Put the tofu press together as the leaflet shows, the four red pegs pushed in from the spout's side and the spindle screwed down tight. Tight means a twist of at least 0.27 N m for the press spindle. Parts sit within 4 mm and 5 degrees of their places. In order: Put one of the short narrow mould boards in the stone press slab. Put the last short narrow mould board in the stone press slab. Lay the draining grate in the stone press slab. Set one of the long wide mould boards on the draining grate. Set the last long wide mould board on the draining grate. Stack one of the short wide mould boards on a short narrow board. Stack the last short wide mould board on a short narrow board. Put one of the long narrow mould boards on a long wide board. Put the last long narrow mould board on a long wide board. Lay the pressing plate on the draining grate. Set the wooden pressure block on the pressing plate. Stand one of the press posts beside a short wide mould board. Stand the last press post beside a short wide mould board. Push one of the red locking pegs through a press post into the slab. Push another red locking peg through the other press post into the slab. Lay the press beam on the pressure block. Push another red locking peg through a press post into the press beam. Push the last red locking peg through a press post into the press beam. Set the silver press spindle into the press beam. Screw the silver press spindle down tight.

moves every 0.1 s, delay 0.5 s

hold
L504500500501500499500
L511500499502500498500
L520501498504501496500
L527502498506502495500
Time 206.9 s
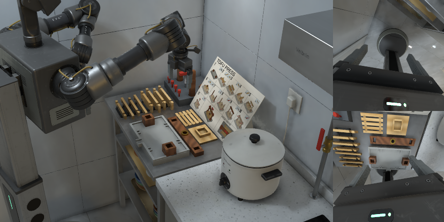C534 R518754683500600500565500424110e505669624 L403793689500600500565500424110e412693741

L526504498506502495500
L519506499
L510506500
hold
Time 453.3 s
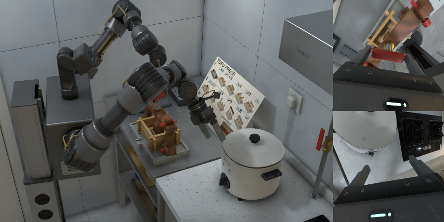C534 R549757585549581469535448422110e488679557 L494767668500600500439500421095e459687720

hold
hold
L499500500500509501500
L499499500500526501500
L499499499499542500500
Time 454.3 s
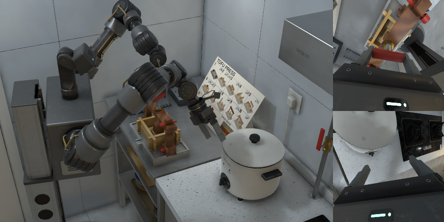C534 R550757585549581469535448422110e488679557 L494767668500600500427500432080e458686720

L500500500500562500500
L499500500500561500500e495494495
L499500500501562500500
L499500500501562500500
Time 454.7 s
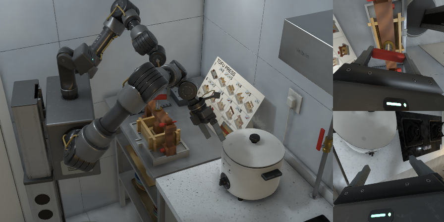C534 R549757585549581469535448422110e488678557 L493767668500600500400500505080e457685720

L500500500501562500500e496494494
L500500500501561501500
L500500500501562501500
L499500500501562500500e495493493
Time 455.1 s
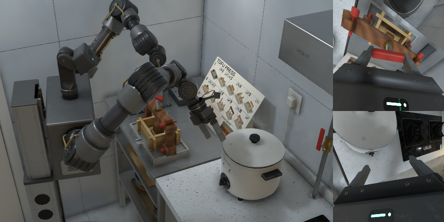C534 R550757585549581468535448422110e488678557 L493767668500600499441501580080e455683719

L499500500500560500500
L500500500500557500500
L500500500500550500500e496495494
L500500500500537500500
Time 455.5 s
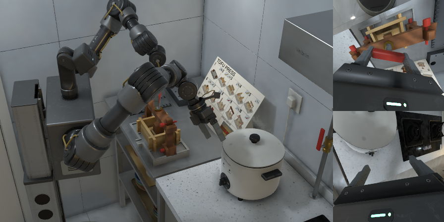C534 R550757585549581468535448422110e488678557 L493768668500600499525501597080e453681717

L500500500500523500514
L500499500500511500500
hold
hold
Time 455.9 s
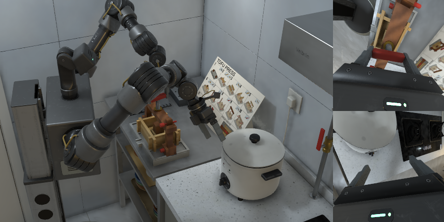C534 R549757585549581469535448422110e488678557 L493768668500600500590500544080e452679715

hold
hold
L500500500500489500500
L500500500500470500500
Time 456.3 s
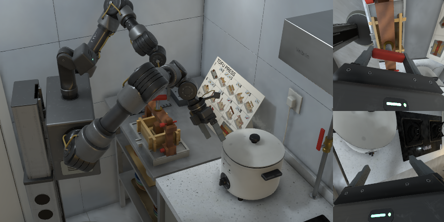C534 R549757585549581469535448422110e488678557 L493768668499600500600501508082e451677714

L500500500500454500500
L500500500501446500500e503503502
L500501500501443500500
L499500499500441500500
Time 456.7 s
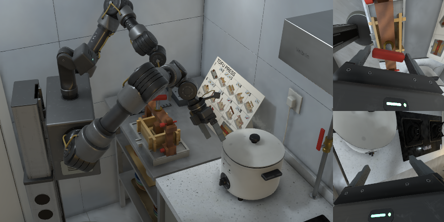C534 R549757585549581469535448422110e488678557 L493768668499600500600501509094e451677714

L499500499500442500500e504504504
L500500501500442500500
L500500500500442500500
L500500500500442500500e504505503
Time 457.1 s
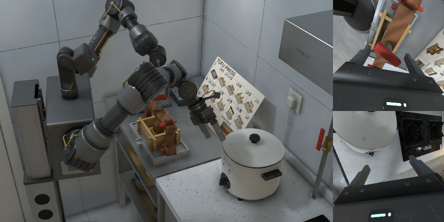C534 R550757585549581468535448422110e488678557 L493768669499600500573500569094e452679715

L500500500501442500500
L500500500501442500500
L500500500500441500500e504505502
L500500500500442500500
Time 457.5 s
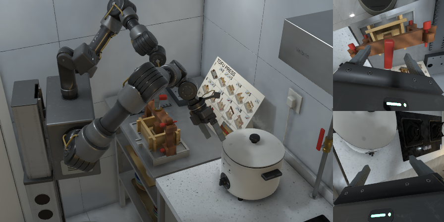C534 R549757585549581469535448422110e488678557 L493768668500600500497500600094e454681717

L500500500500444500500
L500500500500448500500e503504502
L500500500500460500500
L499499500500480500500
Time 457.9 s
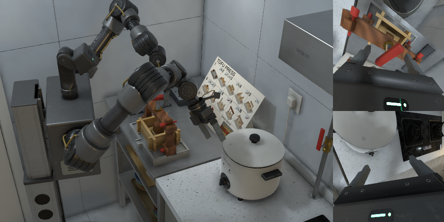C534 R549757585549581469535448422110e488678557 L493768668500600500424500565094e456683718

hold
hold
L500500500
L500500500500500500474
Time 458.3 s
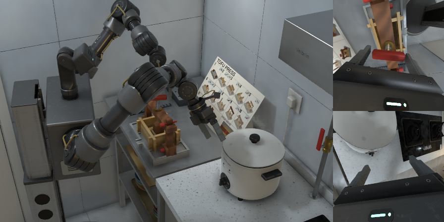C534 R550757585549581469535448422110e488678557 L493768668500600500400500493094e457685720

hold
hold
hold
L500500500500503500500
L500500500500516500500
